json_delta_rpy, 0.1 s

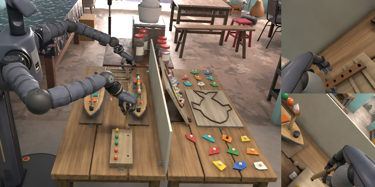R 580 -292 158, 0 0 -100, 98 18 0, 1, tips 15 35 124, 16 58 125, 7 44 67, -10 40 59, -21 40 53. L 643 446 52, 0 0 -100, -100 8 0, 38, tips 15 -20 124, 23 -73 126, 6 -73 126, -10 -40 66, -21 -39 59. Camera 467 -1463 914, 13 87 -48, 99 -11 6

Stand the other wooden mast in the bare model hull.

{"right": {"position": {"x": -9.5, "y": 21.6, "z": 3.7}, "grip": 0.00, "middle": {"middle_x": 0.0, "middle_y": 0.1, "middle_z": -1.4}, "little": {"little_x": -0.5, "little_y": 1.0, "little_z": -1.0}}}
